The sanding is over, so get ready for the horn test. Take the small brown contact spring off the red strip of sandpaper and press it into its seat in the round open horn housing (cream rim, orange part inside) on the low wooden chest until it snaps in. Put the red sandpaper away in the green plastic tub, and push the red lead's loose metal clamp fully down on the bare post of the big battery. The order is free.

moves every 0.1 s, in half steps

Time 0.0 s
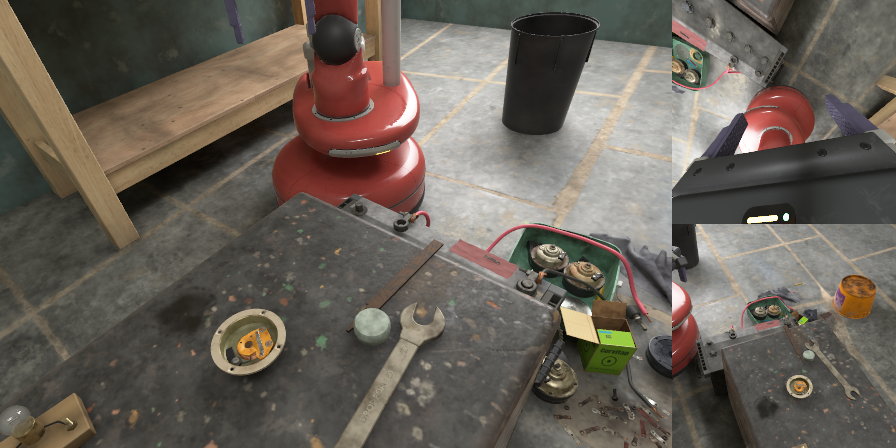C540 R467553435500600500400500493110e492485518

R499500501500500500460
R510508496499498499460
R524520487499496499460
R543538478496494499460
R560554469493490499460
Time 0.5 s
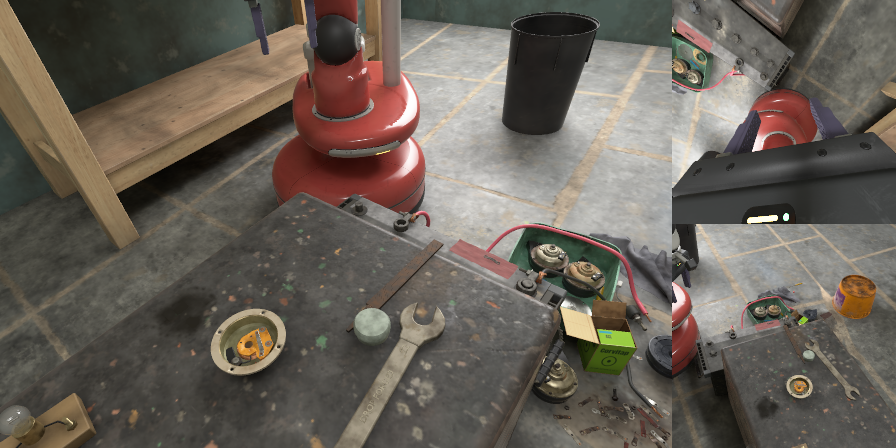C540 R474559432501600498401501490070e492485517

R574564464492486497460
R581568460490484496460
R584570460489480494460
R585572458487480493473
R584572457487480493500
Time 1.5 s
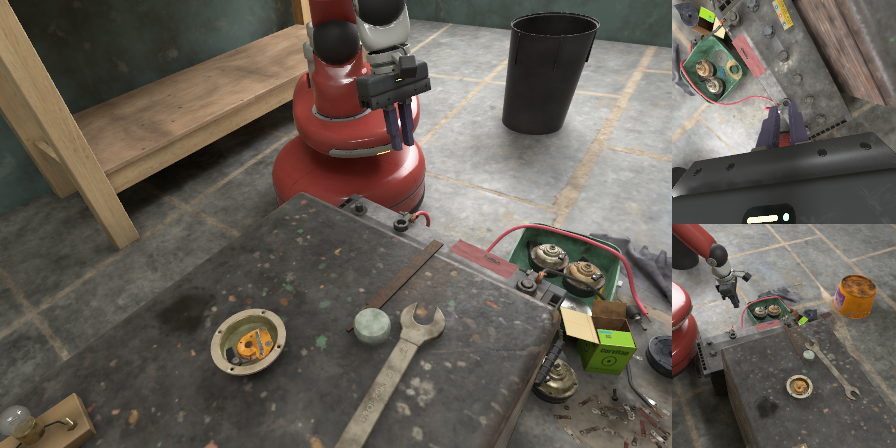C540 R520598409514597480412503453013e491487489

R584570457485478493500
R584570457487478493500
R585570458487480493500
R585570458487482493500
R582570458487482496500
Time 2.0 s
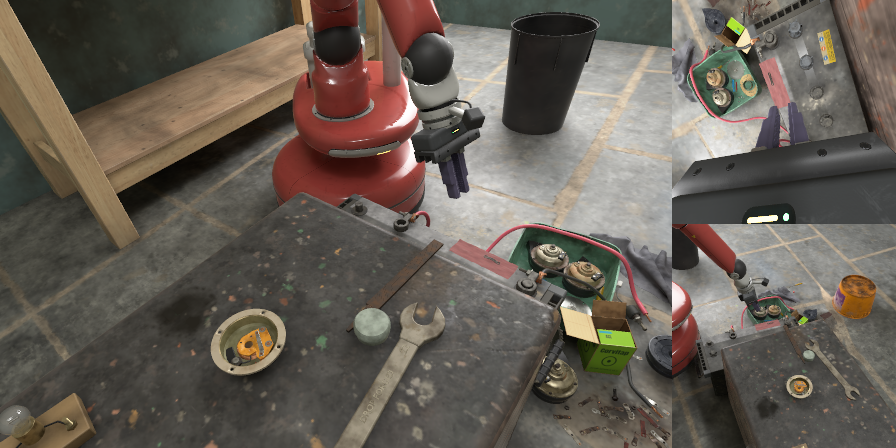C540 R543618398524593473422502437013e497497466

R582572458489484497500
R571574464492490497500
R555578471
R534570480497498497500
R514554492499498499500
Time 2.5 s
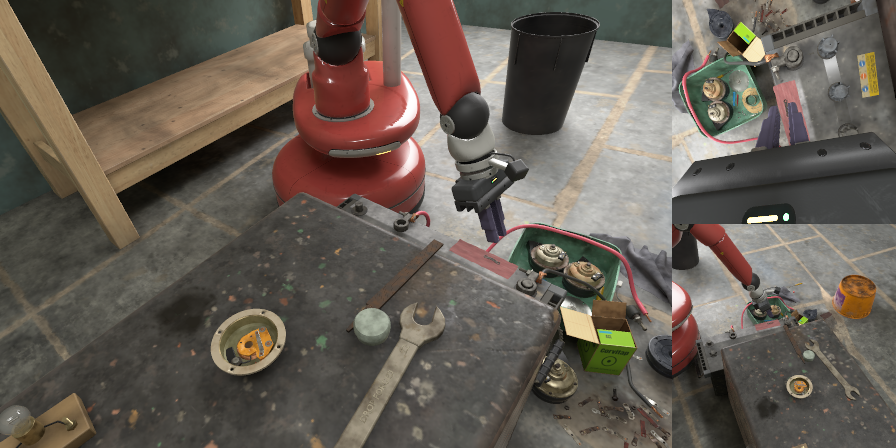C540 R558637391528592471427500432013e510512449

R501530499
R499512501
hold
hold
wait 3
R499496499
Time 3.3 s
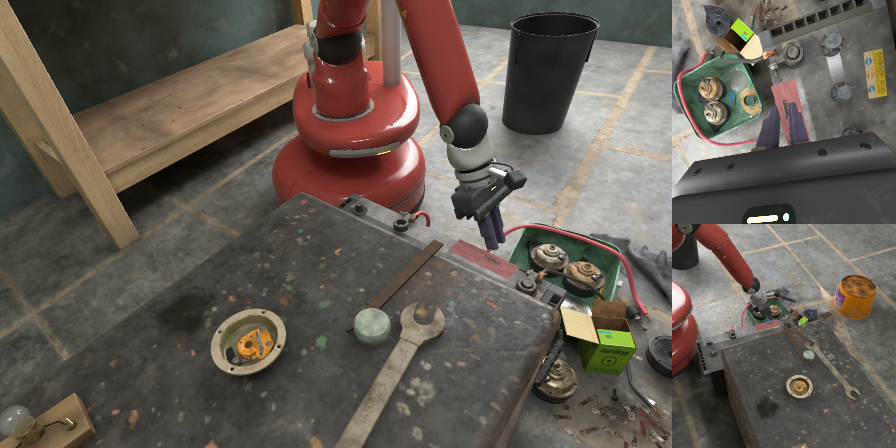C540 R558641390528591470427500432013e512515447

hold
hold
R499500501497500497500
R500508503486500489500
R500518503475500477500
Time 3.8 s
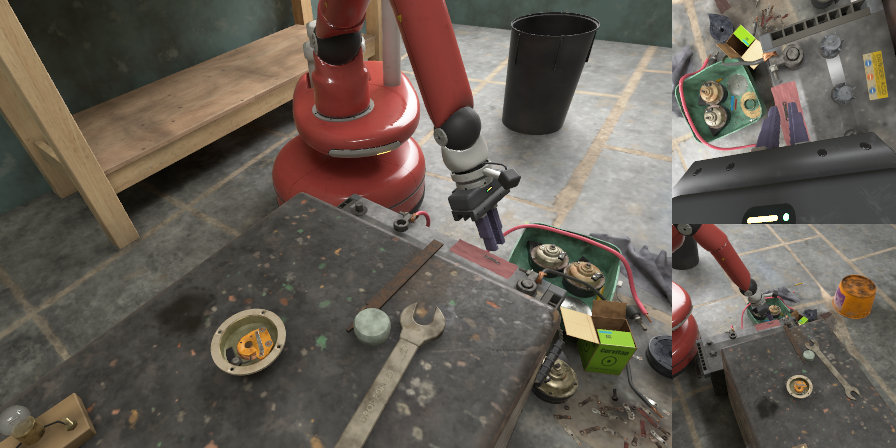C540 R558642390533587464427500432013e510515446

R501524501468500470500
R501522501468498470500
R500516503478498477500
R500512503489500489500
R500510500
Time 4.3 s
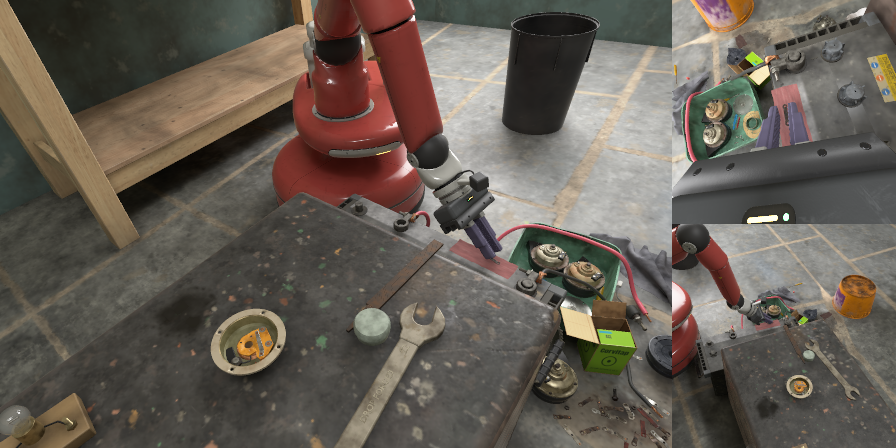C540 R558648391548571449427500431013e503524437

R500508500
hold
R499500501
hold
hold
R500498500500500500487
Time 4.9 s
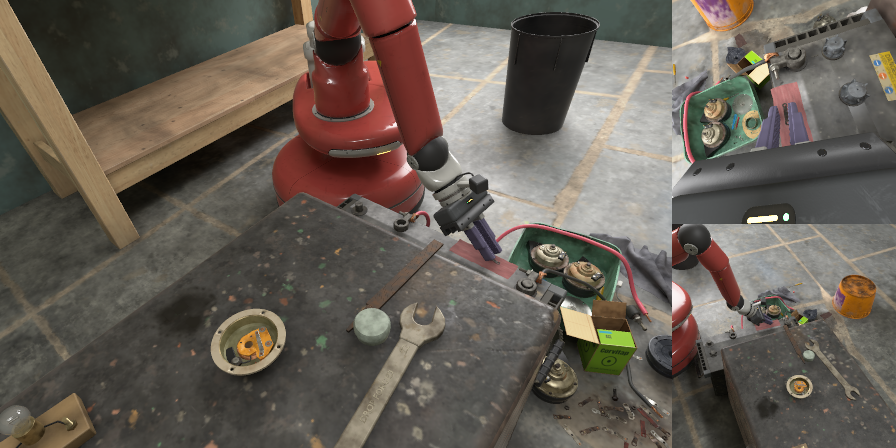C540 R558649391548571449427500431013e503525436

hold
hold
hold
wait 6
R499496501499500499513
hold
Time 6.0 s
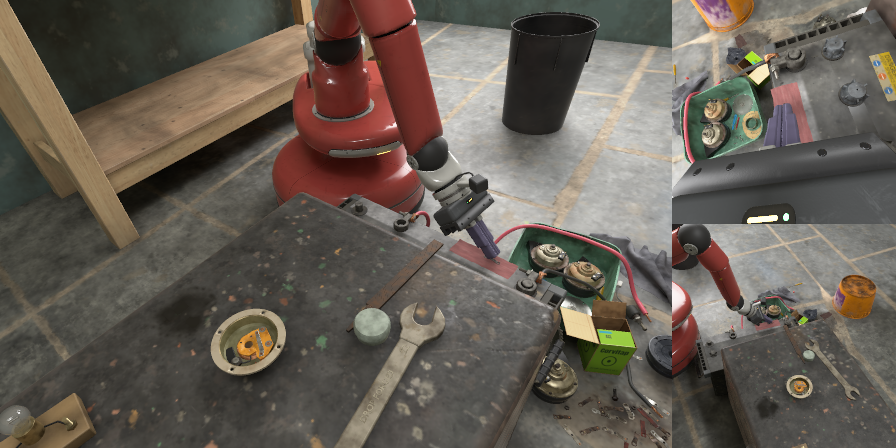C540 R558648391548571448427500432007e503525436

R500498500500500500500
hold
hold
hold
R501500496
R504504493
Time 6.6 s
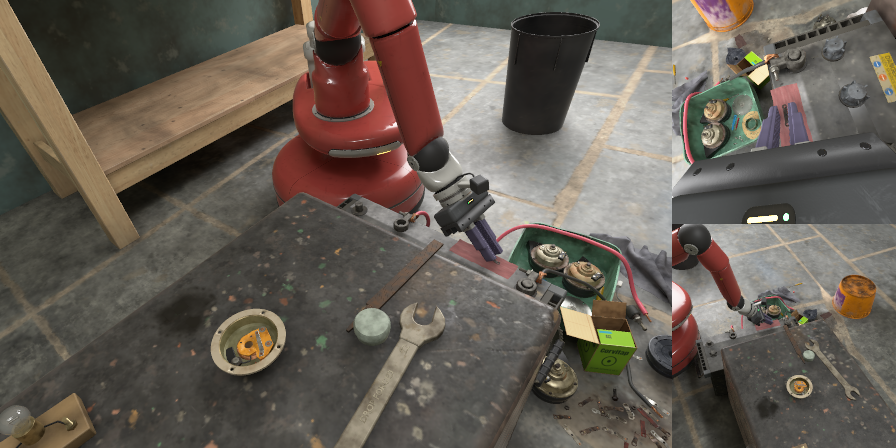C540 R559649390548571448427500432013e503525436

R503506494500502500500
R500504497
hold
hold
R499500501500500500494
R499498501500500500494
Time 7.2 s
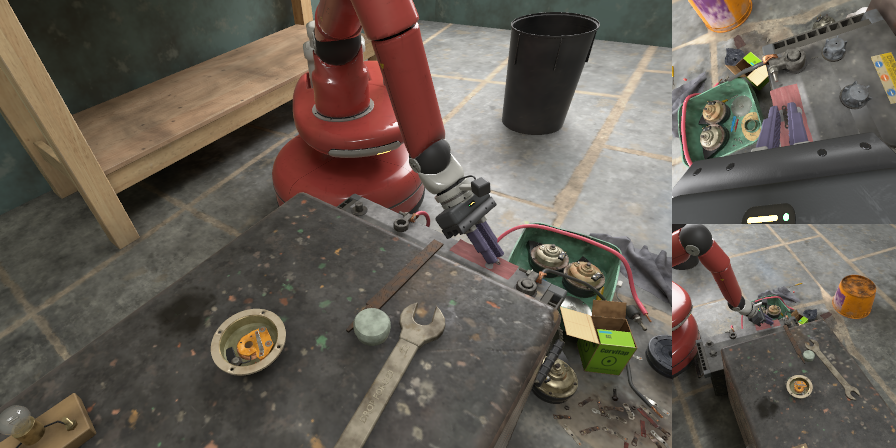C540 R559650389548571448427500432012e504526436

hold
hold
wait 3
R500476500
R499452499
R490422493
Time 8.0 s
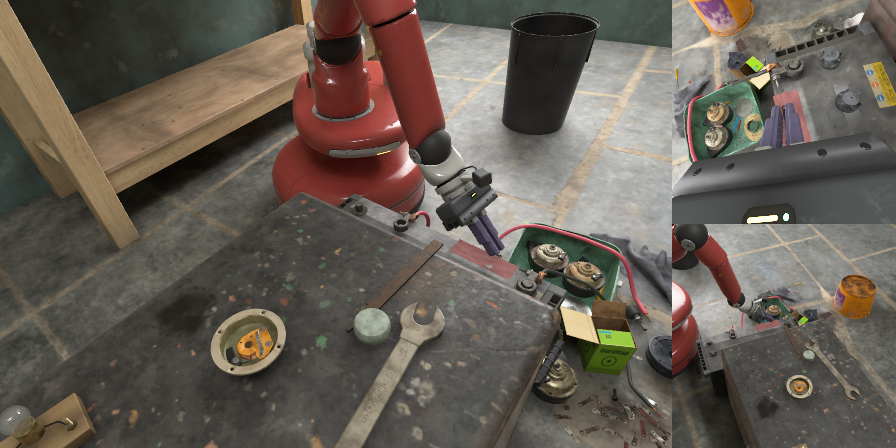C540 R559645389548571448427500432006e503522438

R483402489
R473386481
R466380474501500499500
R463378471501502499500
R459378470500504497500
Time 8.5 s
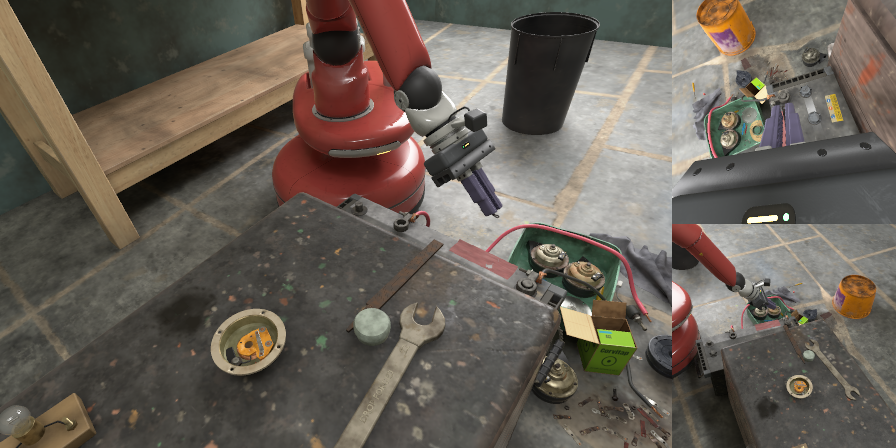C540 R551612383548571448426500433006e489504455

R454384464501506496500
R444392457501508496500
R431406447504508496500
R418420437503508494500
R406444430503510494500
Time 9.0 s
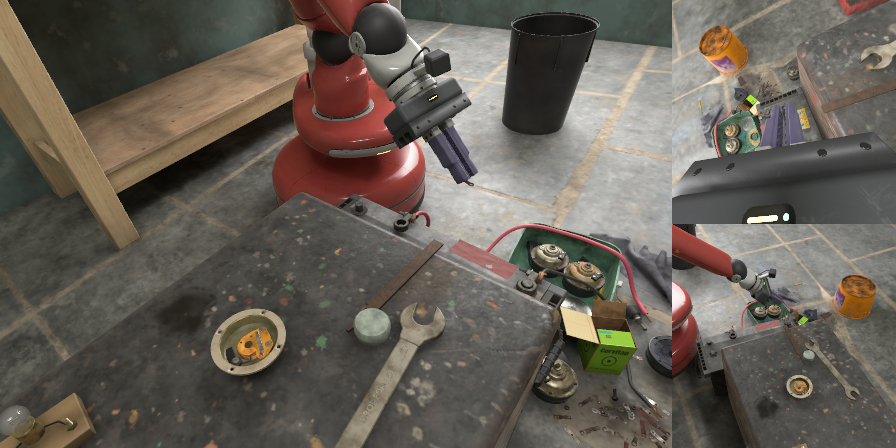C540 R535588371546571446421505438006e465502464

R402464426501510496500
R399484423501510496500
R396496423503510494500
R395502421503510494500
R395502421501510496500
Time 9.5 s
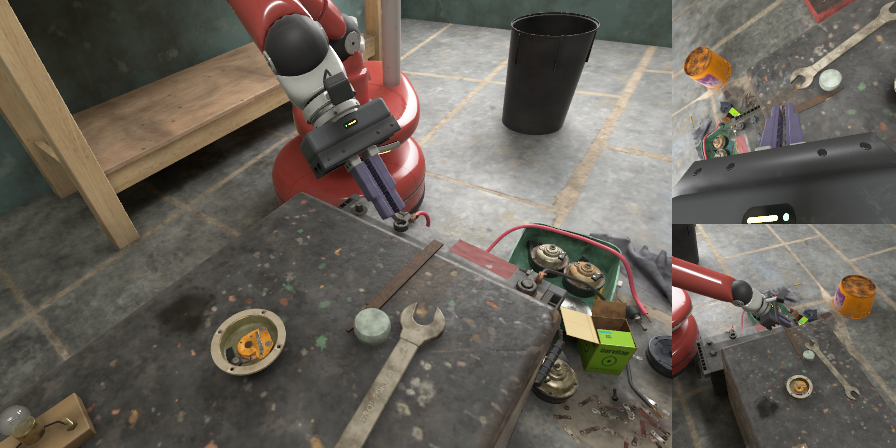C540 R507583350544570444416510446006e447515458

R396504423501510496500
R396504423503510497500
R397504421501508499500
R399504423500506497500
R410508431500504497500
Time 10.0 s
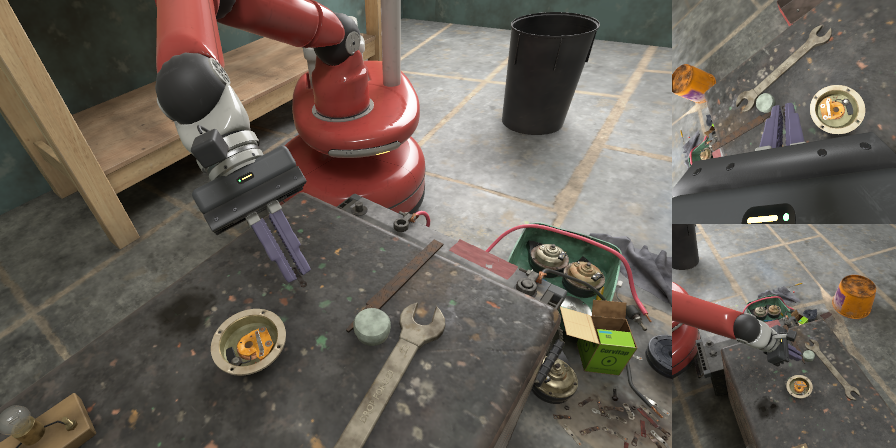C540 R476585326542570443413514453006e440533447

R423512441500504500500
R452520463
R476526481
R492516494
hold
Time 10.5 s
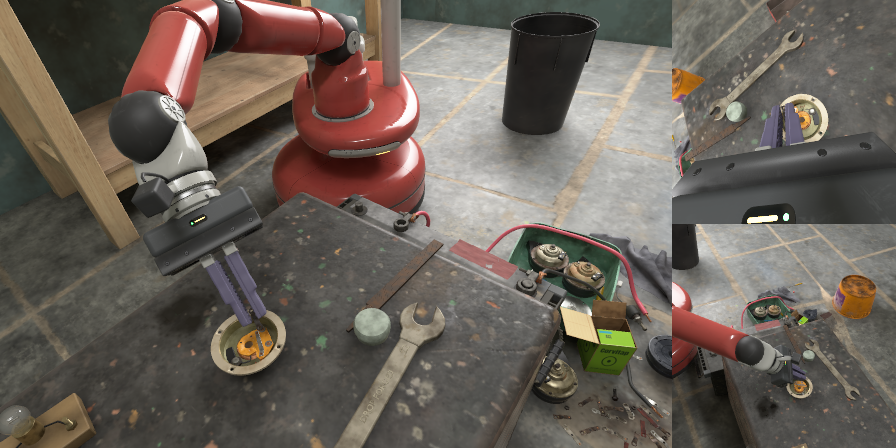C540 R466591319542570442412514454006e440544440

R501498501
hold
hold
hold
R503498503
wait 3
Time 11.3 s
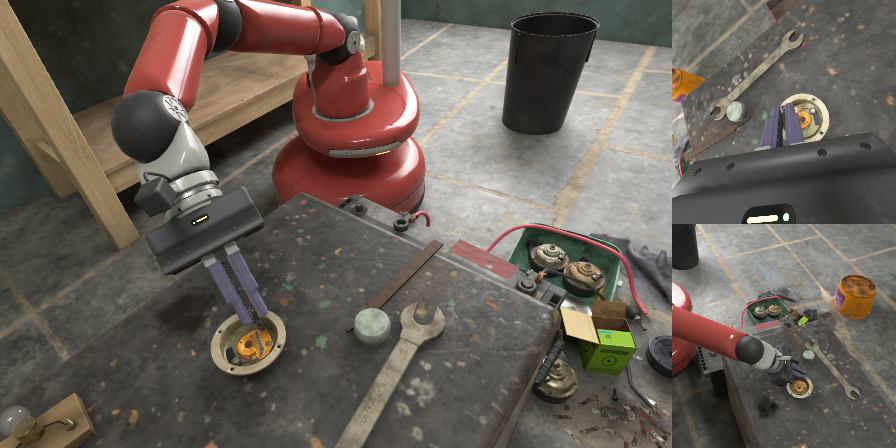C540 R467591319541570442412514454006e440544440

R500512503500502500500
R497526503
R497532503500502500500
R499528501
R500516503
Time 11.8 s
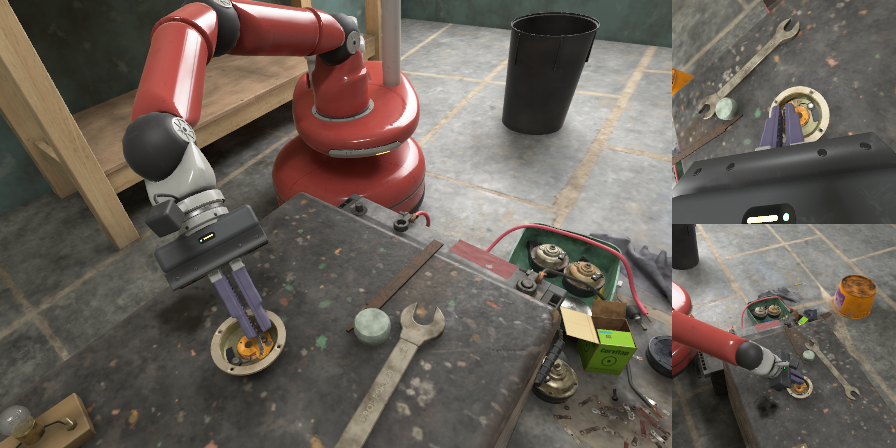C540 R466598319541570441412514455006e439546440

R500508503
R503504503
R506504503
R506500503
hold
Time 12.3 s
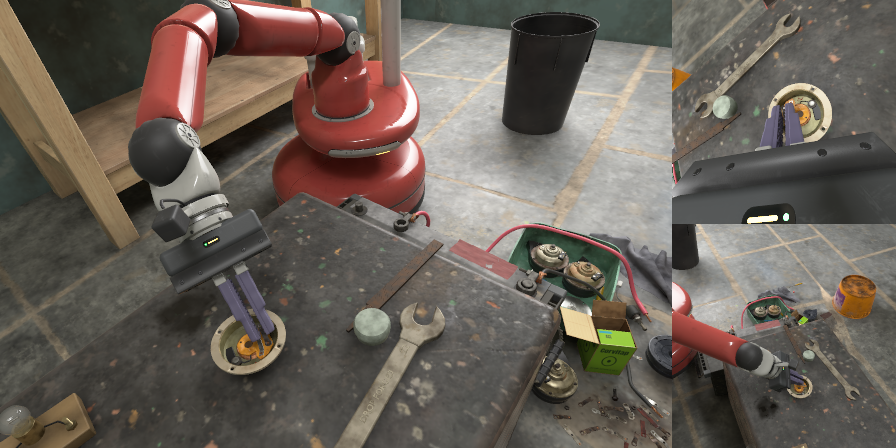C540 R467599320541570441412514455006e438546441

hold
hold
R501498501500500500504
hold
hold
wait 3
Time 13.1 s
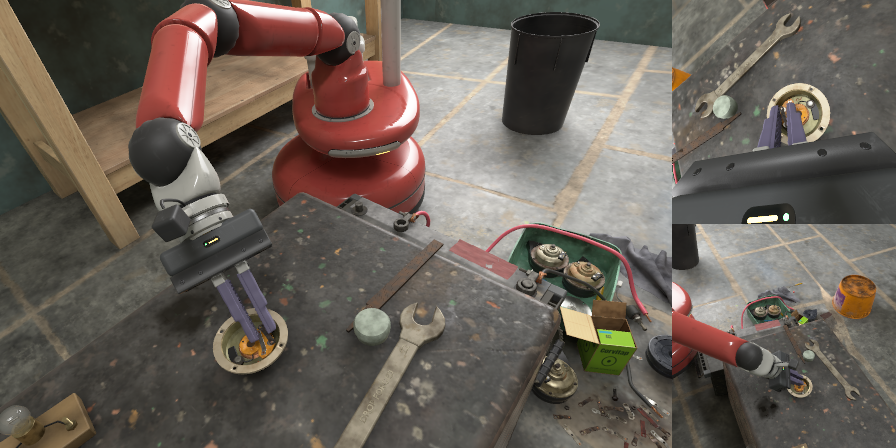C540 R467599320541570441412514455010e438546441

R501490501
R500486500501500501500
R501484496507500513500
R501488493517498526500
R503490492522498531500
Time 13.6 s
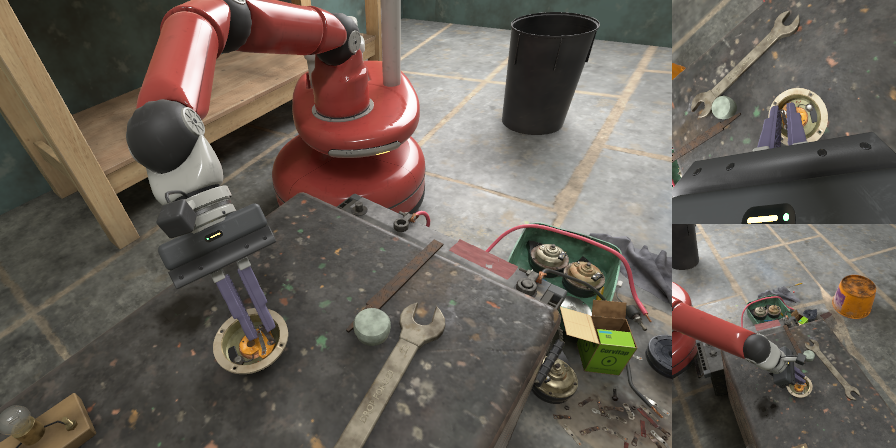C540 R467596318532579448411507455010e445544437

R503492492522498531500
R503494494514498520500
R500496500504500507500
hold
hold
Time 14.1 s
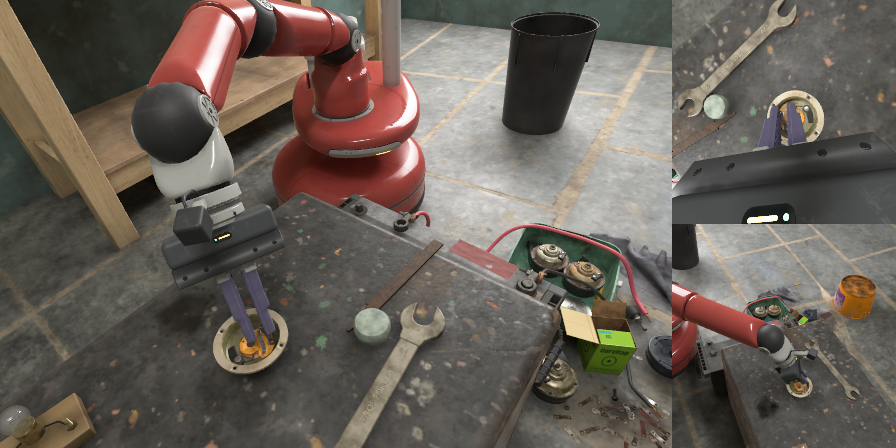C540 R467595317523586455411500455010e456545431

R501500501500500500490
hold
hold
hold
R500500503
R501508510
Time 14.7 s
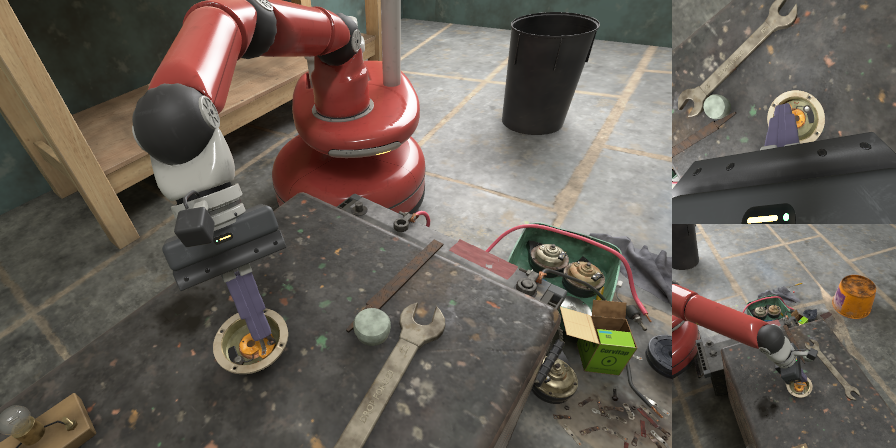C540 R467596317523586455411500455000e456545431

R503518514500498503500
R503520511
R504518504
R503516500
R503522500
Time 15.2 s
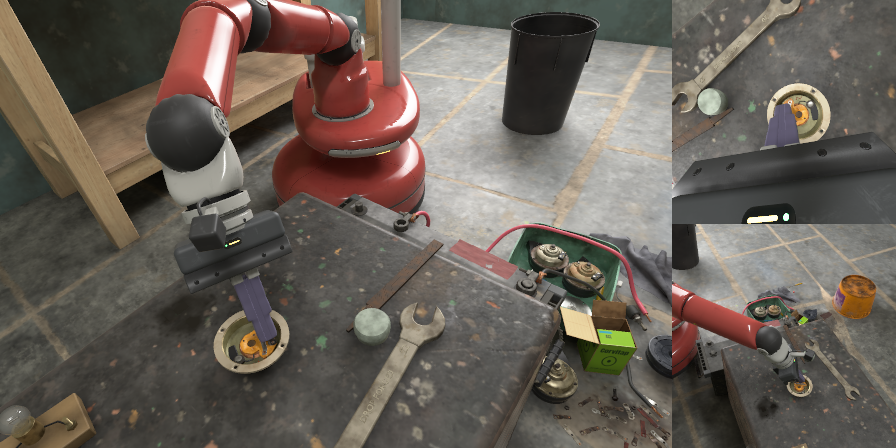C540 R468599319522586455411499454000e454544433

R503522500
R500522500503500500500
hold
hold
R497504500
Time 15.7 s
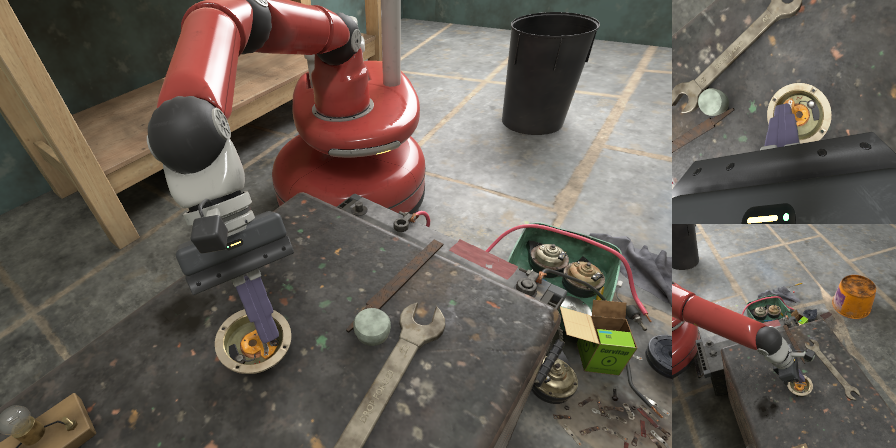C540 R468600319523586455411500454000e454544433

R494490500
R494478494
R499470490
R500478492
hold
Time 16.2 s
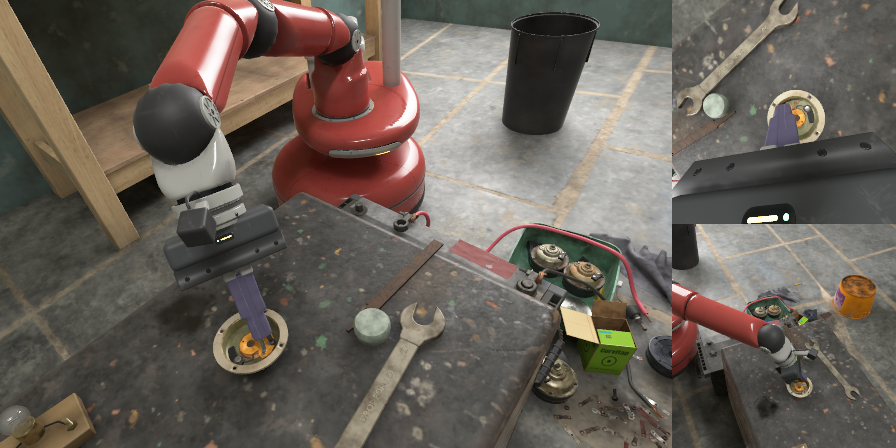C540 R467596317522587456411500454000e457545431

hold
hold
R500476503500500500540
R504456510500500500540
R520450537500504500540e480446531
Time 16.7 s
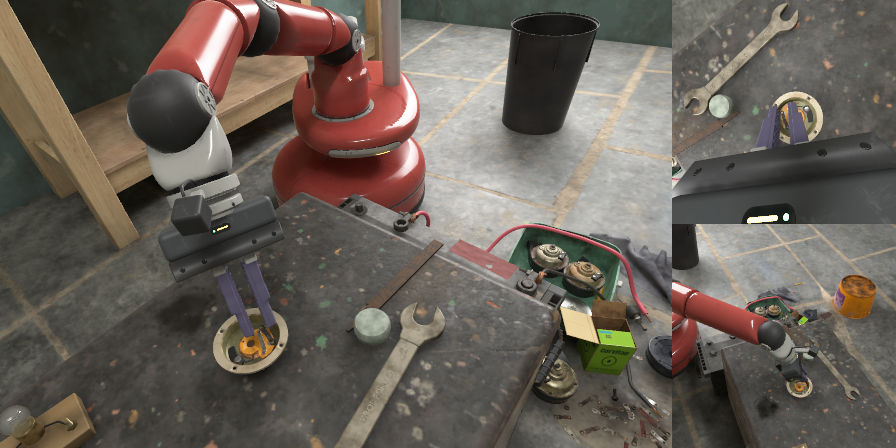C540 R467593318523587456411500454013e458543431

R533460565503508500530
R547478594507516499500
R556498611513526499500
R557506621517532497500
R558508622518534496500
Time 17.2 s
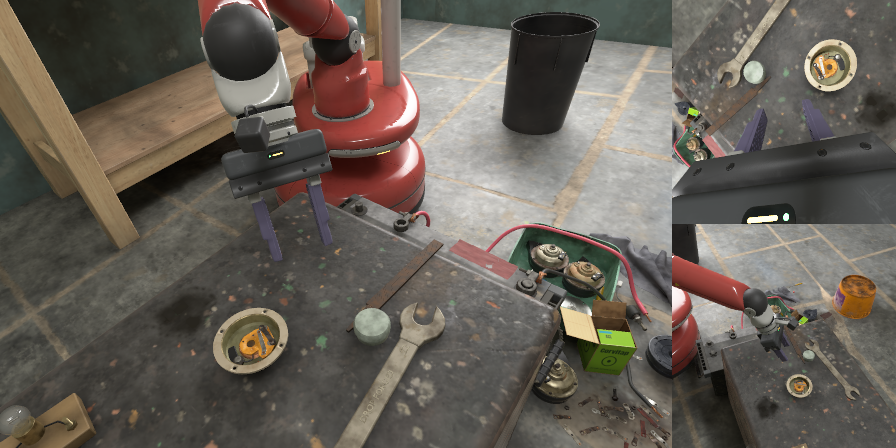C540 R479587340516589458405503469050e455516451

R558508622520538497500
R560506621520540497500e556434560
R561506622523542497500e556444557
R561508622523542497500e556452554
R558516619523542497500
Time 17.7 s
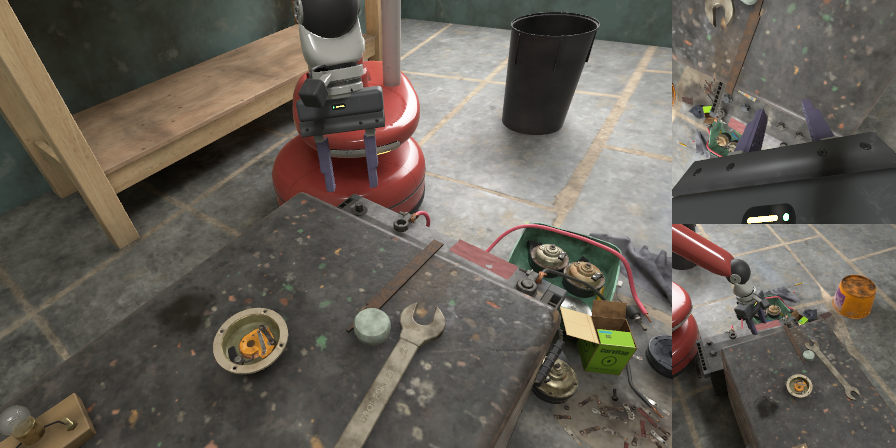C540 R496589376504596472401507511050e470498469

R560528618521542496500
R557548612521540496500
R551566604521540496500
R545584588520538497500
R539598577518534499500
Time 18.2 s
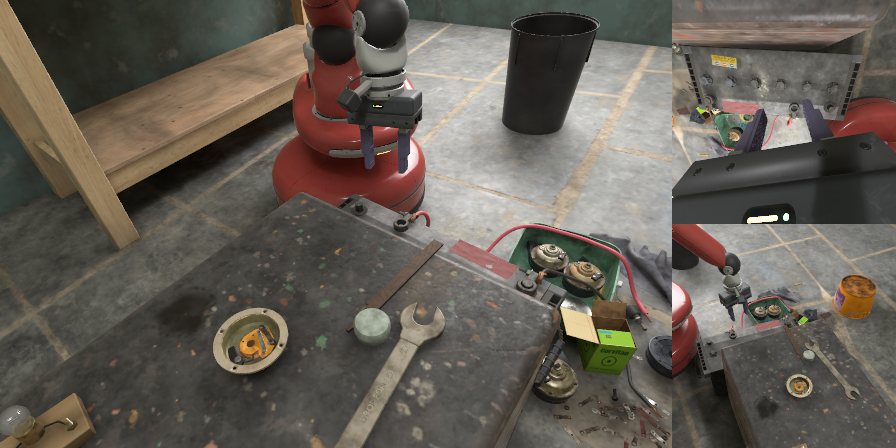C540 R510604405499599490413505549050e481493474

R533608568517530497500
R531610562513528496500e516534436
R524604550507518499500e520538435
R517594534
R510572518
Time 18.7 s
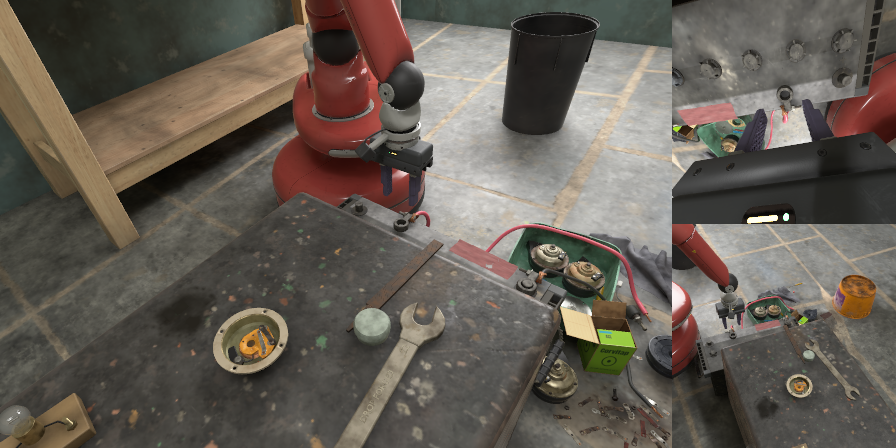C540 R517633419499600500424500565050e488502458

R503550506
R499526501
hold
hold
hold
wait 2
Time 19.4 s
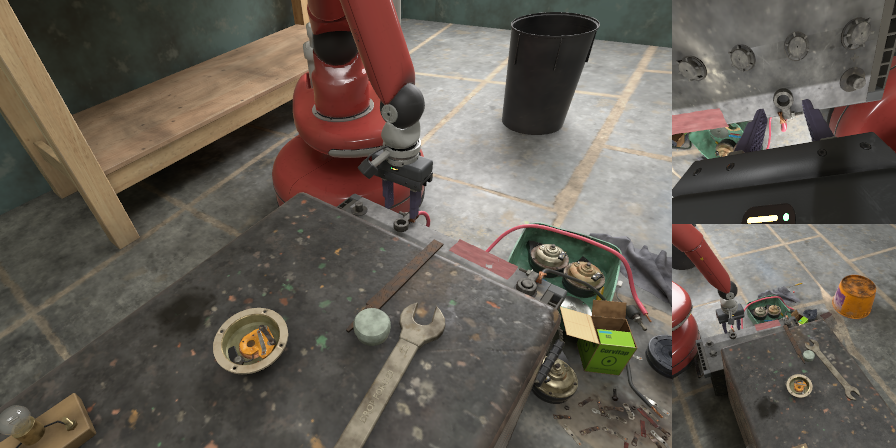C540 R518640420500600500424500565050e490506453

R499498499
hold
hold
hold
R499518501501500499500
R499536501
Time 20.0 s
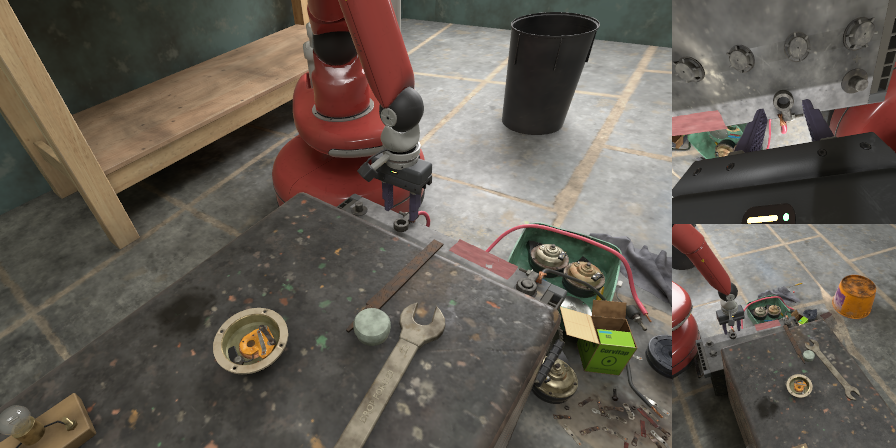C540 R517643420500600500424500565050e490507452

R499538499
R501530499
R500524500
R497520500
R499510501
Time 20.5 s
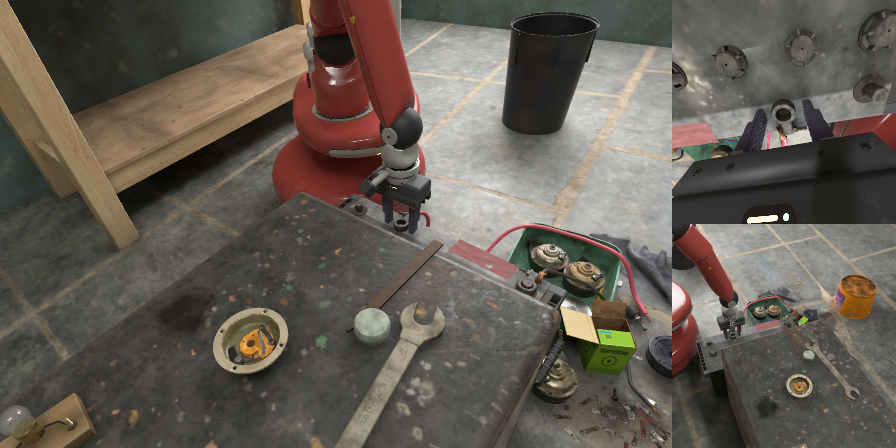C540 R517650420500600500424500565050e494512446

R500502500
hold
hold
R500498500500500500460
R500498500500500500460
R500498500500500500460
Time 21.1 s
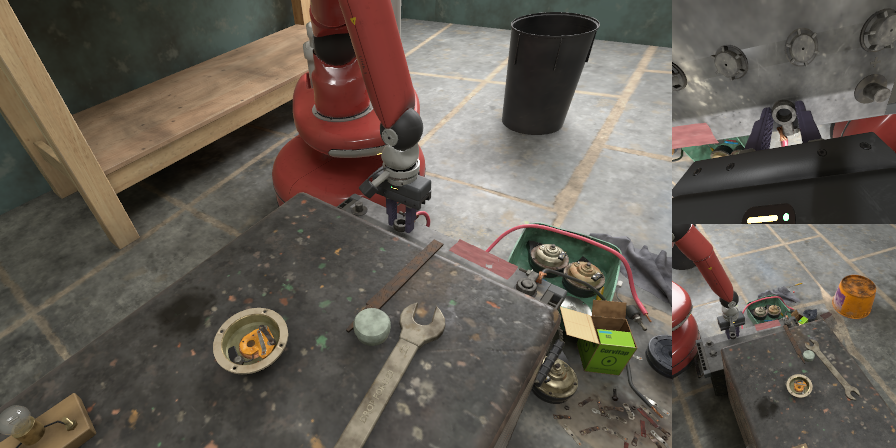C540 R517651420500600500424500565033e494512446

R499498501500500500467
hold
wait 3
R499480501
R494462506
R477458520
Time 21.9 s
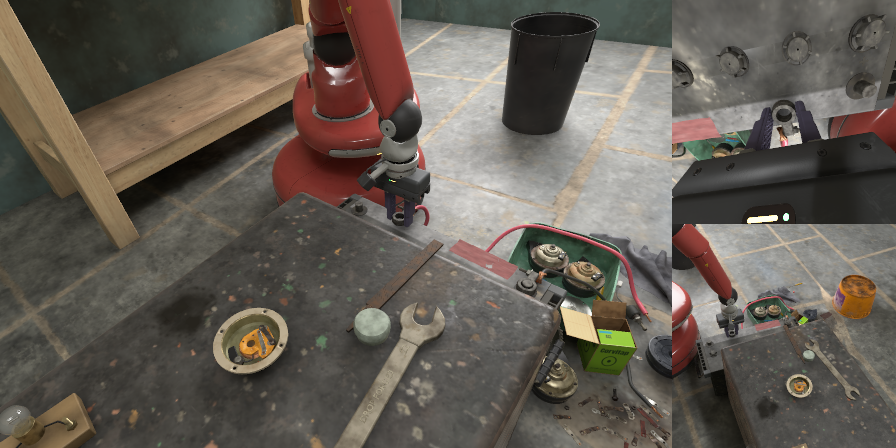C540 R516646421500600500424500565032e493509449

R457464534
R444480543
R440494548
R439500549
R442500549
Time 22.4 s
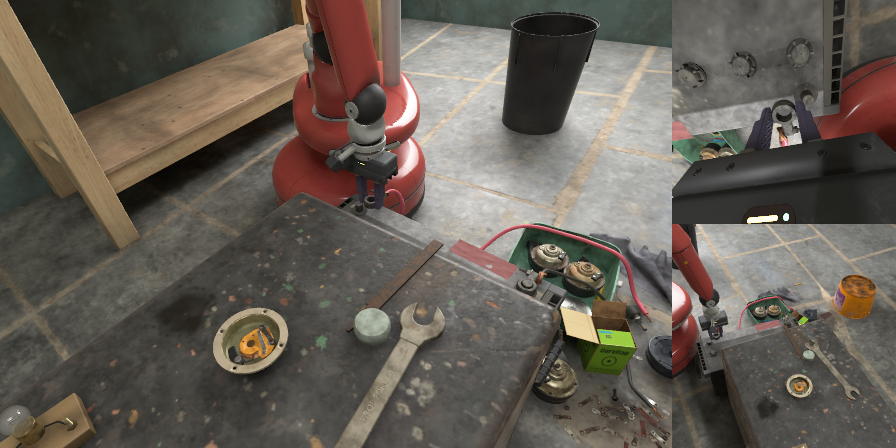C540 R503643431500600500424500565032e485503457

R456504538
R470508524
R486506511
R496502504
hold
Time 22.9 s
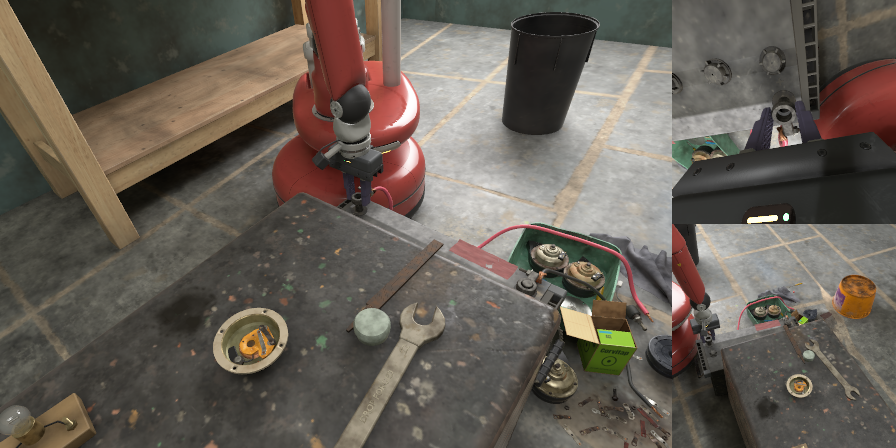C540 R496644437500600500424500565032e484502458

hold
hold
R500506500
R499516501
R499518501
R500516500
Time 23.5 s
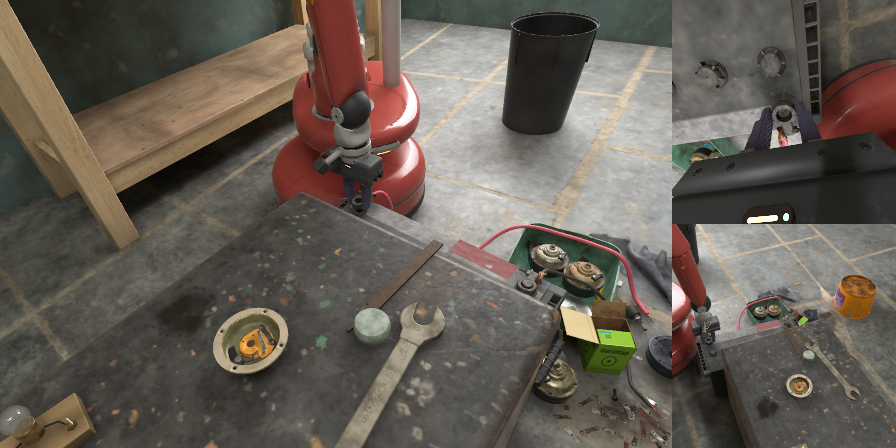C540 R496647437500600501424500565032e486504456

R500514500
R500514500
R500512500
R499512501
R499518501
